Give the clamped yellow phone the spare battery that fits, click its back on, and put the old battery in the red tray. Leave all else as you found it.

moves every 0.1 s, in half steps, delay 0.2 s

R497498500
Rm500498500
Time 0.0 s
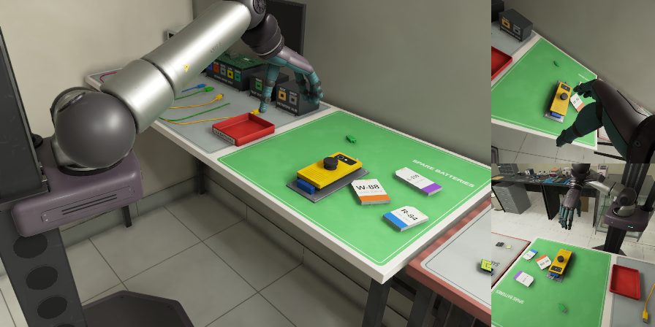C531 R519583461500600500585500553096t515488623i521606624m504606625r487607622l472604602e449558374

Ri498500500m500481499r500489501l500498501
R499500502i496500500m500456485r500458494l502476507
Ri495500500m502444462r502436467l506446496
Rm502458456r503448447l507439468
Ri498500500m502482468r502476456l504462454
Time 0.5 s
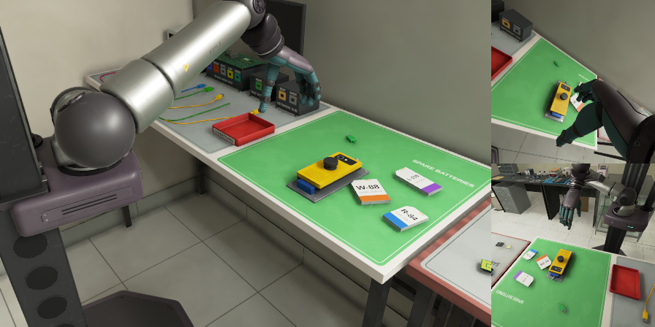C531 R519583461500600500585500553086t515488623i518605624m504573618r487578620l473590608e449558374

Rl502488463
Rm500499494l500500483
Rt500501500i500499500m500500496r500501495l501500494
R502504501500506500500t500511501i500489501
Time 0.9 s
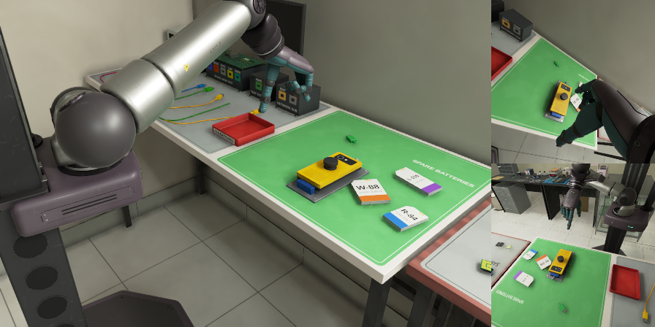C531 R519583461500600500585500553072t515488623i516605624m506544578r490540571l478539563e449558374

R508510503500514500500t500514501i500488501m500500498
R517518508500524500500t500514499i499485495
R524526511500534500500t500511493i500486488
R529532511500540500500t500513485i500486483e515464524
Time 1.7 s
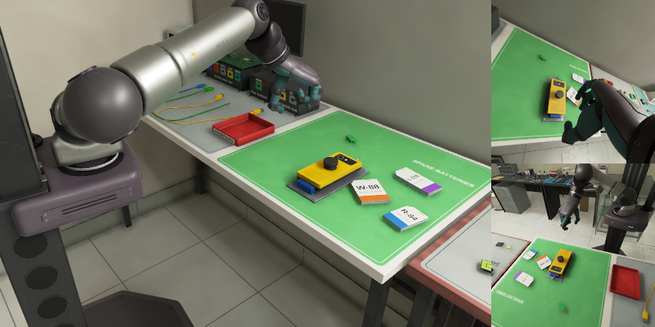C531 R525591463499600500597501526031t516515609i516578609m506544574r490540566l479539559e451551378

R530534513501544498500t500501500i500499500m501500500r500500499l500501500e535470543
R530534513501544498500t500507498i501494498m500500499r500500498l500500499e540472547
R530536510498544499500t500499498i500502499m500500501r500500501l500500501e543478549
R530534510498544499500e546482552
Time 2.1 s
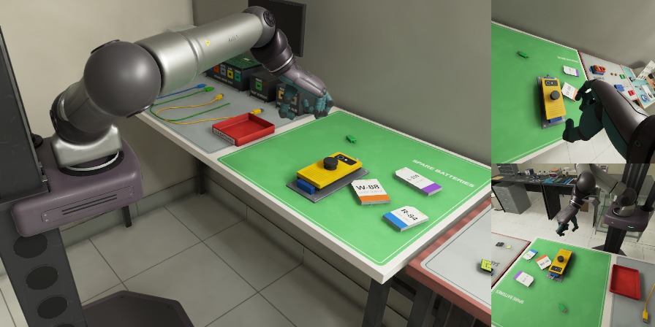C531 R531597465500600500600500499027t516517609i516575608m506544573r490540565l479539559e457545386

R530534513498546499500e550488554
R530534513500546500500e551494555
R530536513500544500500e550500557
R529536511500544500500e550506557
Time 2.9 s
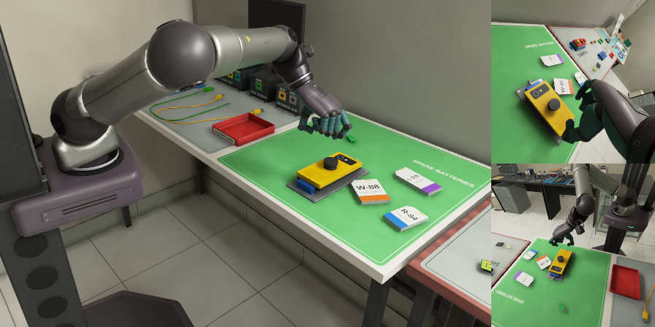C531 R542610469500600500585500447028t516517607i516577607m506544574r490540566l478539560e474542404

R527548510500540500500
R520548507500530500500
R512538504498518499500
R504524501
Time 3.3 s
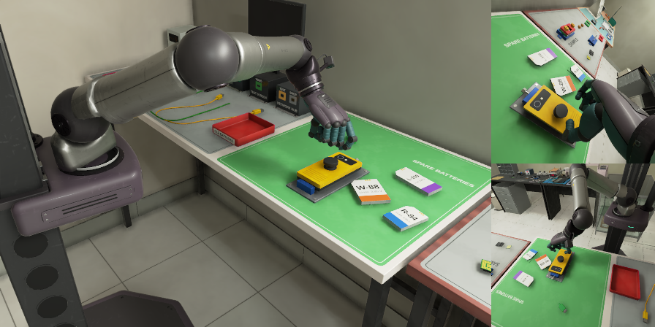C531 R548618471499600500569501427028t516517607i516577607m506544574r490540566l478539560e482546414

R500516500
hold
R497504500
hold
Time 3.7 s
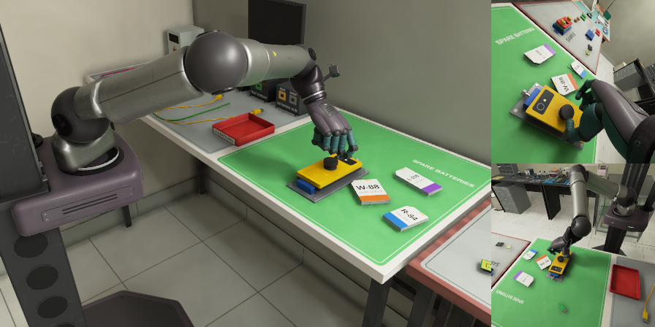C531 R549623472500600499565500424028t516517607i516577607m506544574r490540566l478539560e485549417

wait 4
R497496500
R496496499
Re501506496
hold
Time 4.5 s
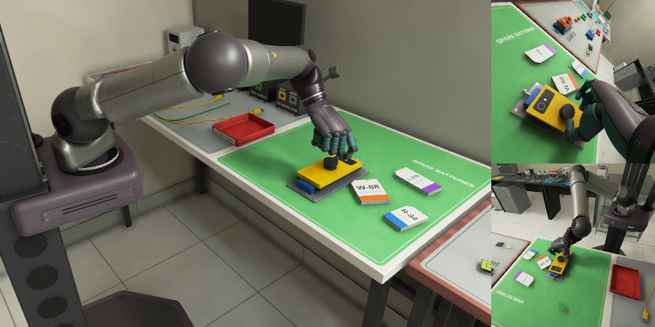C531 R549623472500600499565500424028t516517607i516577607m506544574r490540566l478539560e485549417

hold
hold
R498508499501502498500
R498518499
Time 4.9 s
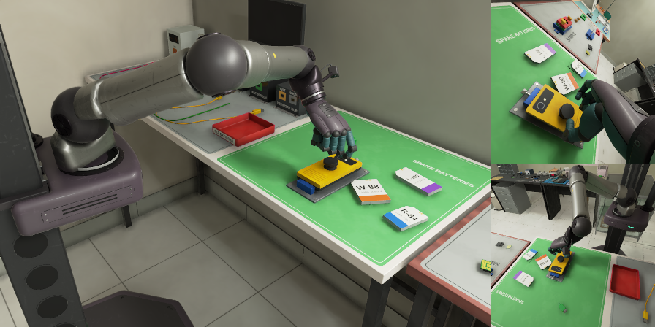C531 R549623472500600500565500424028t516517607i516577607m506544574r490540566l478539560e485550417

R498532499
R497538500
R498536499
R498526499
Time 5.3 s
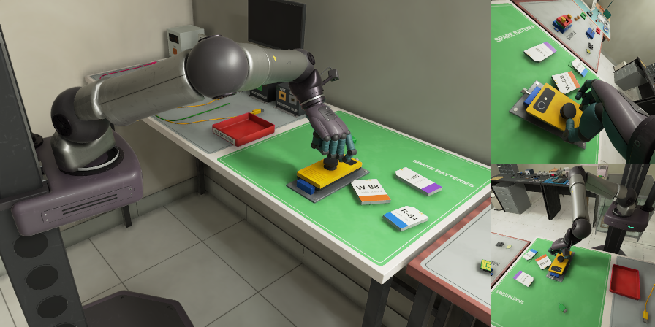C531 R549626472500600500564500423028t516517607i516577607m506544574r490540566l478539560e486551417

R499516502
R497510500e506514499
Re504512498
R498502499
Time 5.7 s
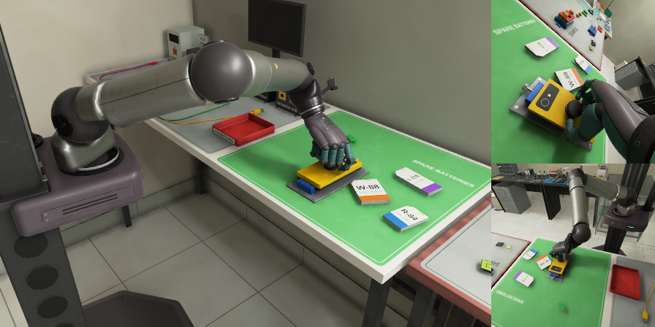C531 R549631472500600500564500423028t516517607i516577607m506544574r490540566l478539560e487553417

hold
hold
R497504500
R497508500m500500501
hold
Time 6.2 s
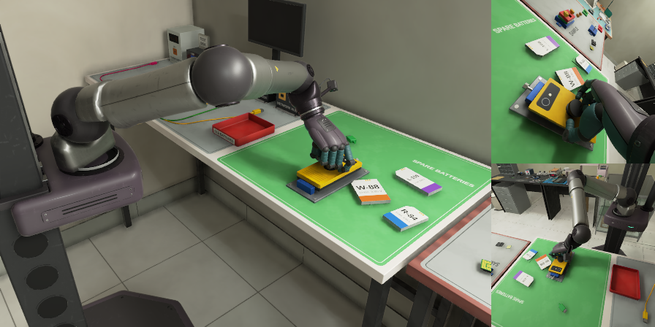C531 R549632472500600500564500423028t516517607i516577607m506544574r490540566l478539560e488554417

hold
R497502500t501505500i500494501
R497498500t502513500i501489501m500500501
Ri501488501
R497498500
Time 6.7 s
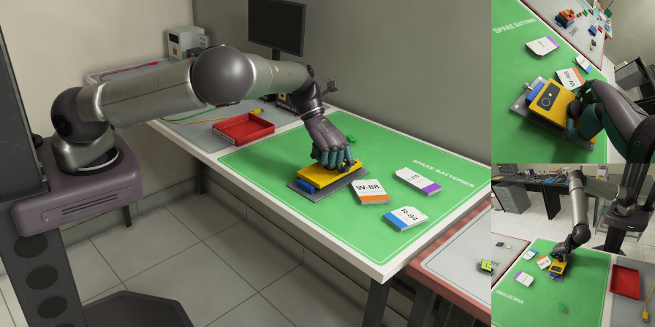C531 R549632472500600500564500423025t516519607i516574608m506544574r490540566l478539560e488554417

Rt499496499i500498499
R498498499t500502497i502492496m500500498r500500498l501500498
Rt500508495i502487493m500500497r500500497
Rt501509497i502490495m500500497l501500497
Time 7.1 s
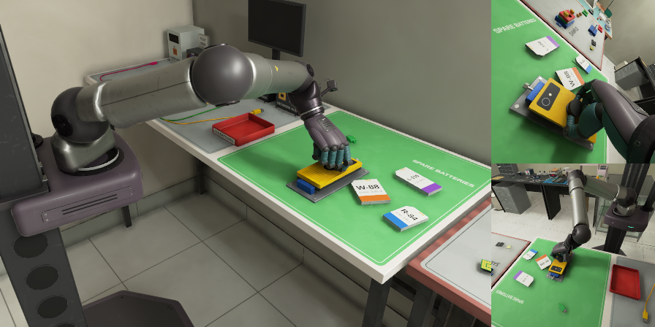C531 R549632472501600500564500423017t517523607i517568608m506544574r490540566l478539560e488554417

Rt500506498m500500497r500500497l501500497
R497494500m500500497r500500497
R497488500m500500497r500500497l500500498
R497482500t500508497i502489497m500500497r500500497l500500498
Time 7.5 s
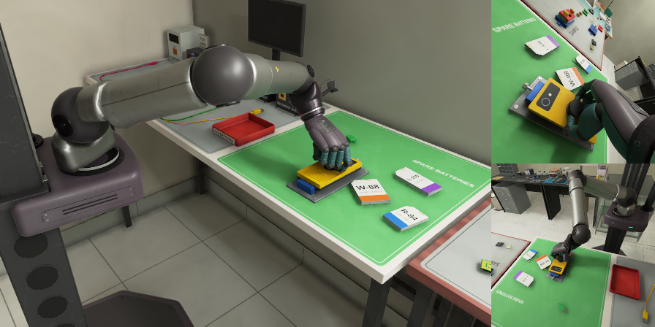C531 R549632471500600500564500423015t517525607i518565607m506544570r490540563l479539556e488554417

R499474502500500500500t500506497i501490497m500500497l500500498
R497472500t500508496i501489496m500500497r500501497l500501498
R500472500t500505498i501491497m500500497l500501498
R498470499m500500497r500501498
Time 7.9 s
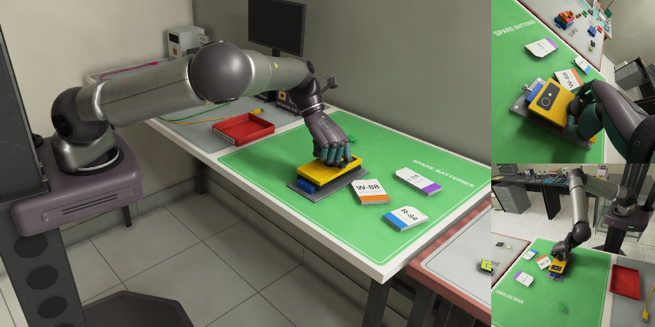C531 R549629472500600500564500423014t517526607i518565608m506544566r490540559l479539554e487553417

R498478499t500507497i502489496m500501498r500501498l500501499
Rt500509496i502488495l500501499
Rt500510495i502486494r500501499
Rt501512495i503485493r499502499l500501499
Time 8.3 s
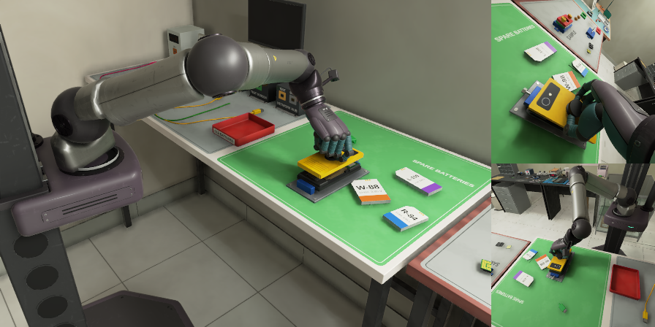C531 R549625472500600500564500423014t517526607i518565608m506545563r490541557l478541552e486550417

Rt501513494i503484492
R497498500
R491496508t501513495i503484493e503506502
R481496519t501511495i503485494
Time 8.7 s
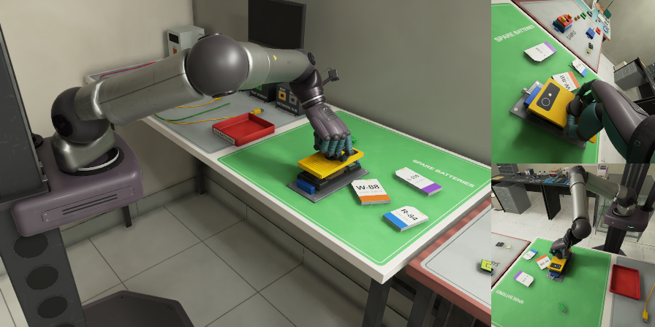C531 R549625472500600500564500423014t517526607i518565608m506545563r490543556l478542551e486550417

R465496541i502486494
R448494561t501510496e511494533
R433494580i501487494e515496546
R428500584t500509496e518500553
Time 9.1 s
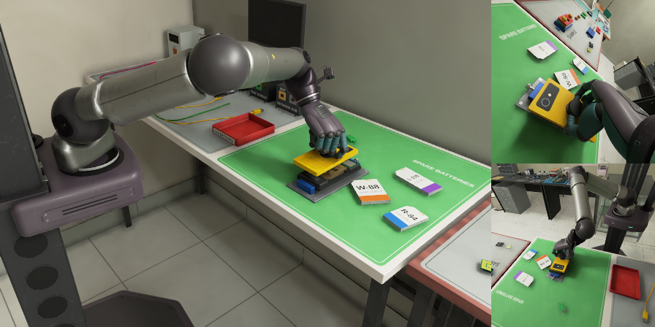C531 R545625476500600500564500423014t517526607i518565608m506545563r490543556l478542551e486550418

R439524572e522512551
R455550551e523526542
R474564528e523536527
R487562510
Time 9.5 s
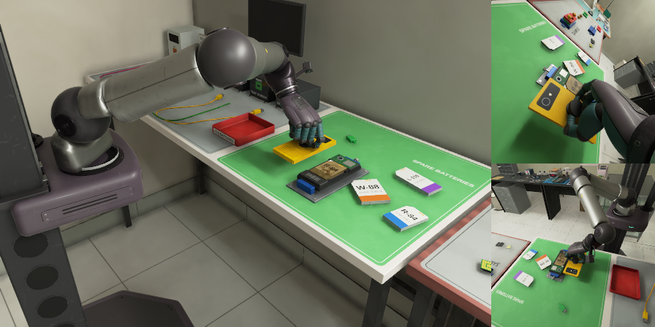C531 R534626490500600500564500423014t517526607i517565608m506545563r490543556l478542551e489550427

R496546502
R498532499
R498516499
hold
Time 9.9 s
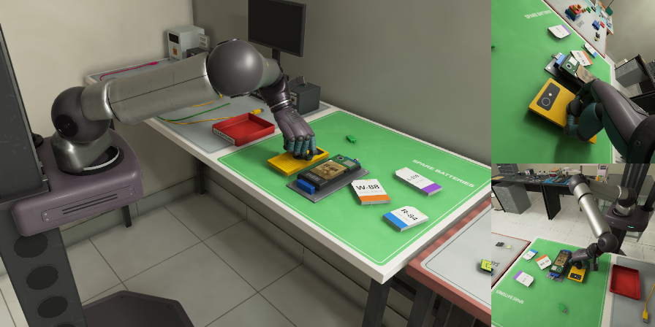C531 R532637492500600500564500423014t517526607i517565608m506545563r490543556l478542551e492556431

hold
Rt500507497i501491496
R500498500t500502499i500497499
Rt500499500i500501500
Rt500496500i500503500
R498496499t499494500i499504500
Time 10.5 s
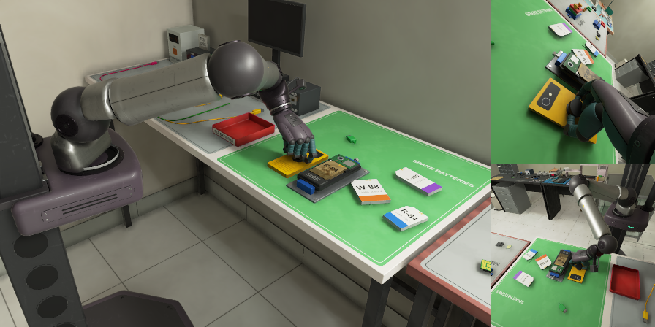C531 R532638492500600500564500423015t517526607i517566608m506545563r490543556l478542551e493556431

R498494499t498490500i498512499m500499505r500498504l501498504
R498494499i498513499m500498507r500499503l500499503
R498492499t500497500i499512499m500499505r500498507l501498506
R498482499i500502500m500500506r500500504l500499503
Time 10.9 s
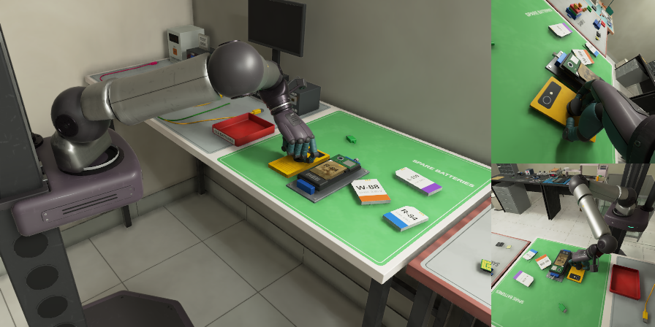C531 R532638492500600500564500423027t516518607i516574608m506544565r490542558l478541553e493556431

R500468497t499497504i499503507m500500505r500500504l500500503
R503444492t499495506r500500502l500500502e487476488
R511428481m500500502r500500502e481470479
R533440452m500500501r500500502e478474459
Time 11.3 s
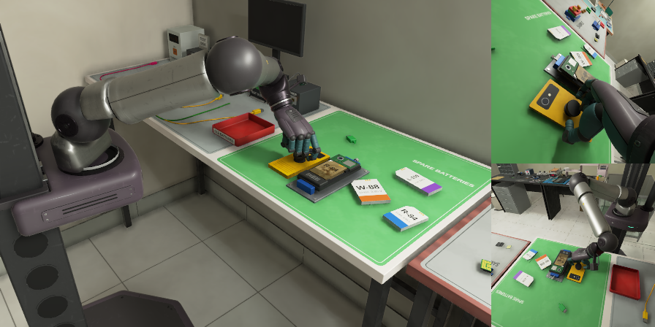C531 R532634492500600500564500423033t515514609i515582611m506544573r490541563l478540557e492554431

R553466425t500499501l501500501e478486446
R567490406r500499501e480498440
R567500406e480504443
R552514426r500499501l500499501e488510459
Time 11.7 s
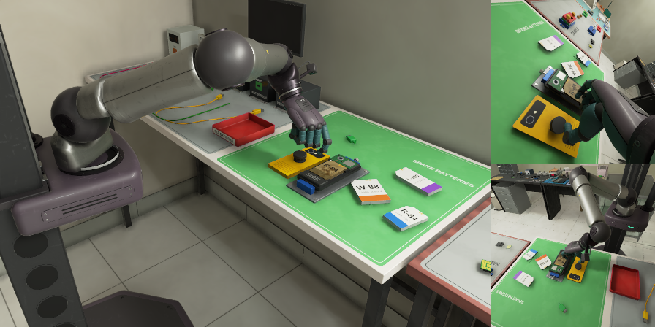C531 R538625483500600500564500423037t515511613i515583614m506544574r490541565l478540559e488550424

R530526453e498516476
R513532480
R503530492
R498524499
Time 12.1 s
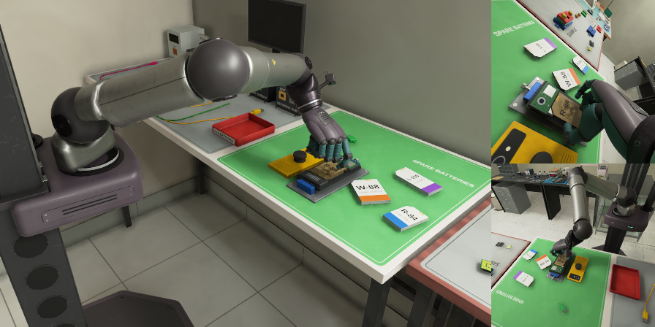C531 R547628471500600500564500423038t515511613i515583614m506544574r490540566l478539560e486552416

R497516500
R498510499
R498508499
hold
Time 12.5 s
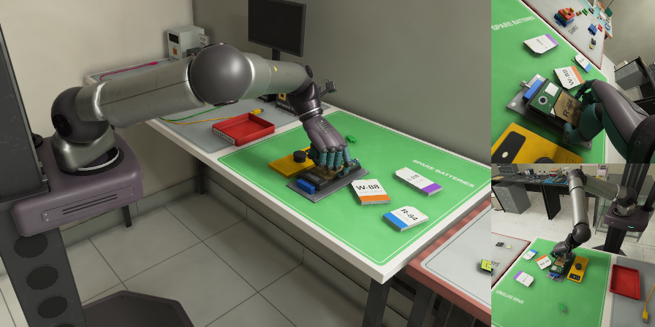C531 R547632471500600500564500423038t515511613i515583614m506544574r490540566l478539560e487554416

hold
R498504499t500502497i500497497
R498506499t501508499i501492499m500500499r500500499l501501499
R498506499t502518497i503482496m500500497r500500497l501501498
R497504500t502527493i504475491l501501497
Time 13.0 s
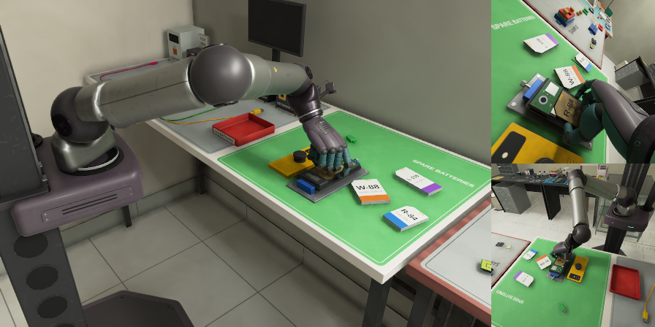C531 R548633471500600500564500423037t515511613i515583613m506544574r490540566l478539560e487554416

Rt503529491i505474489m500500497r500500497
Rm500500497r500500497l501500498
R498500499t503527492m500500497r500500497l501500498
R498494499m500500497r500500497l500500498
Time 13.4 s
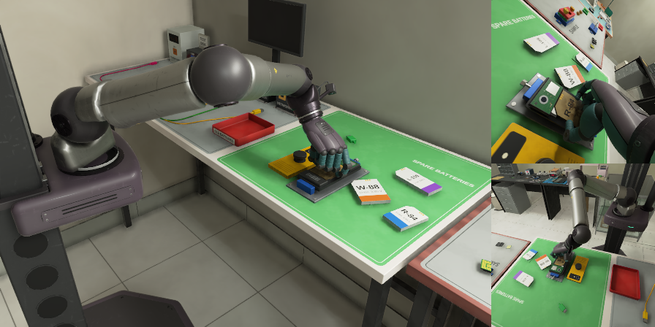C531 R548634471500600500564500423029t515516610i516577612m506544571r490540563l479540557e487554416

R498488499m500500497r500500497l500500498
R498480499
R500474500m500500497r500501497l500501498e495494496
R500472500
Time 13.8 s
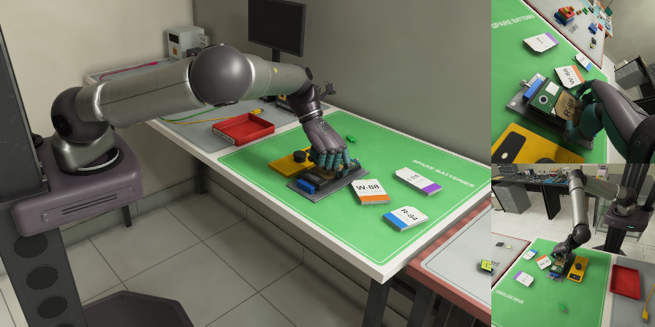C531 R547633471500600500564500423029t515516610i517577612m506544567r490540560l479540554e487554416

R498470499t503526492i502474488m500501497l500501498
R497470500
R497474500t504526492r500501499l500501499
hold
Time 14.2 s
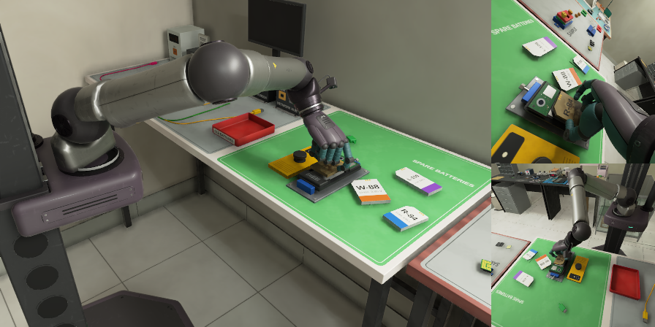C531 R548629471500600500564500423028t515517611i517577612m506544564r490541557l478541552e486552416

R497492500
Ri505475488r500502499
hold
hold
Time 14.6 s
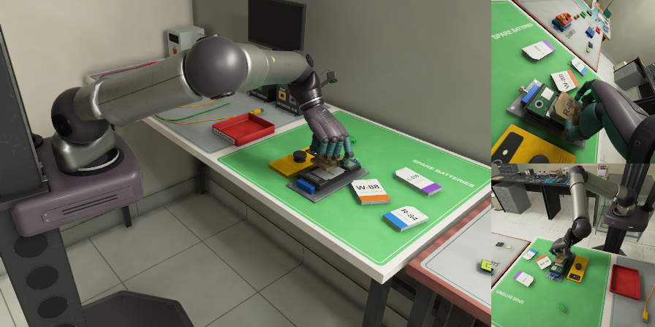C531 R548626471500600500564500423029t517517611i515577612m506545563r490542556l478542551e485550416

R491498508500496500500
R483498520500494500500
R466496539500486500500e504498508
R450496557500480500500e505496514
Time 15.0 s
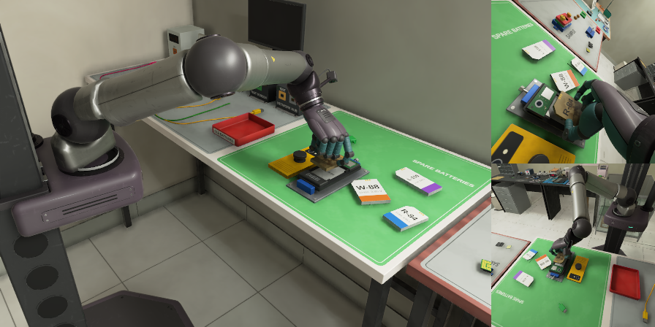C531 R547626471500600500565500424029t517517611i516577612m506545563r490543556l478542551e485550416

R436496577500474500500e506494522
R427496585500470500500e507492530
R422494592500468500500e510492537
R421494593500466500500e510492540
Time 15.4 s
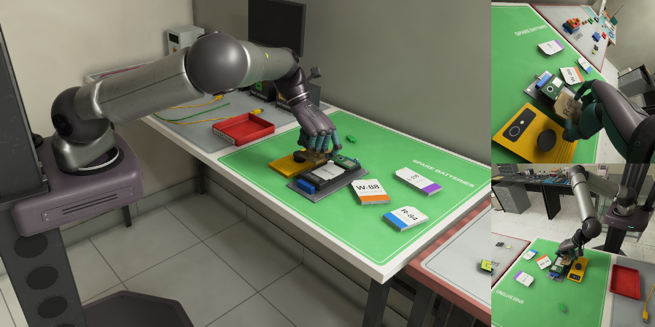C531 R540625480500600500572500431029t517517611i516577612m506545563r490543556l478542551e486549418

R420494595500466500500e511492548
R420494595502466501500e512494551
R421494593502468501500e513496557
R421496593502468501500e513500560
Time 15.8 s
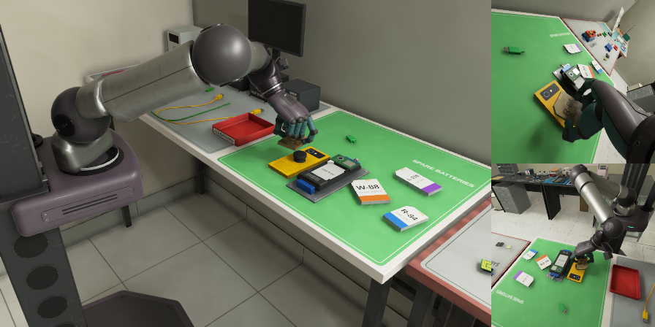C531 R526625497500600500585500447029t517517611i516577612m506545563r490543556l478542551e488548425

R421496593500468500500e513502567
R421494593500466500500e510502570
R421494593500466500500e509502569
R422496592502466501500e505504574
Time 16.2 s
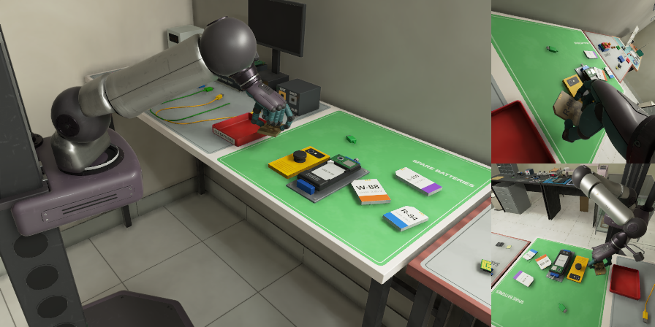C531 R513624514500600500594500465029t517517611i516577612m506545563r490543556l478542551e490547436

R430502585502470501500e505508571
R439508572500474500500e504510565
R460518547500484500500
R479522522
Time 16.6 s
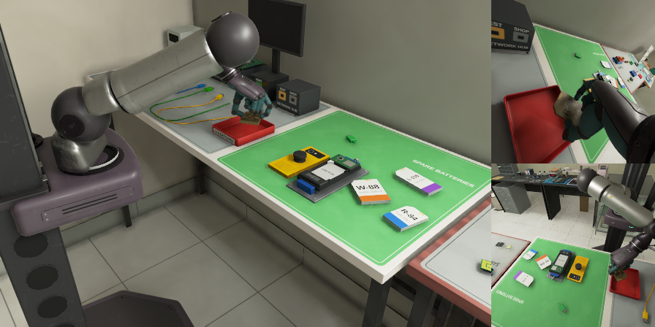C531 R499624530500600500599500485029t517517611i516577612m506545563r490543556l478542551e491548449

R494518505
hold
hold
hold
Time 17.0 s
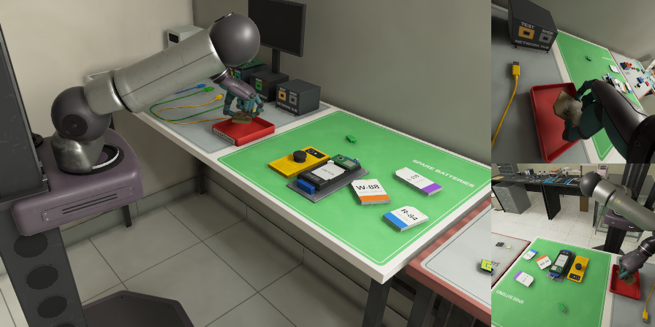C531 R494627536500600500600500492029t517517611i516577612m506545563r490543556l478542551e492549455

Rt501526492
hold
R500498497
R501498496
hold
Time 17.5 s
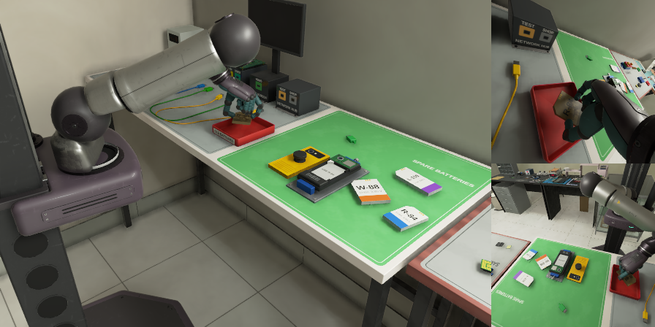C531 R494628536500600500600500492029t516517611i517577612m506545563r490543556l478542551e492550455

hold
hold
R498512499
R498524499
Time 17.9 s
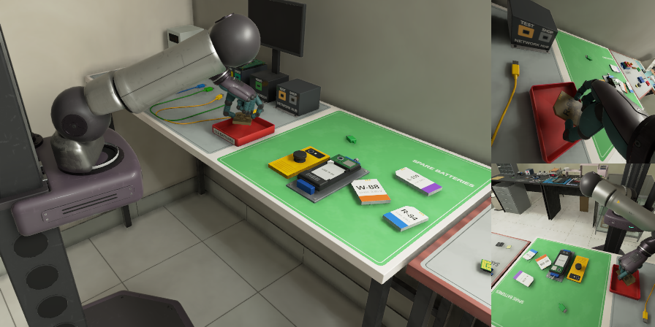C531 R494627536500600500600500492029t516517611i517577612m506545563r490543556l478542551e492550455

R498538499
R498544499e510528510
R498540499
R498532499
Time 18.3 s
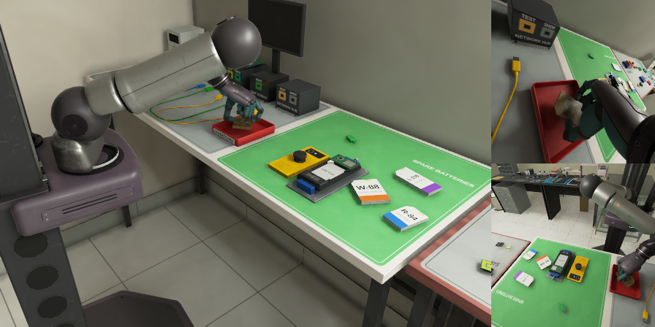C531 R494632536500600500600500492029t516517611i517577612m506545563r490543556l478542551e492551456

R498516499501498498500
hold
hold
hold
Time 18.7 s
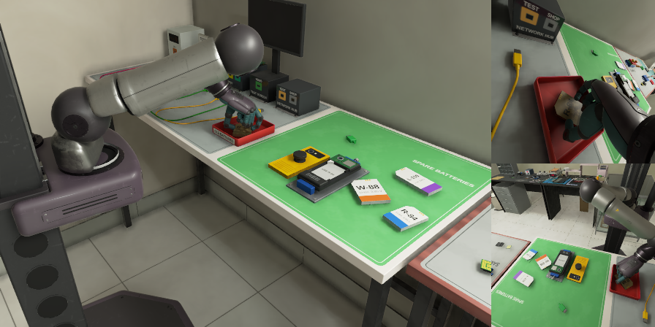C531 R494638536500600500600500492029t516517611i517577612m506545563r490543556l478542551e494555458

Rt501513497i501486495
R498496499t501500500i500499500
R500492497t500498503i500502504
R501486498t499498505i501503506
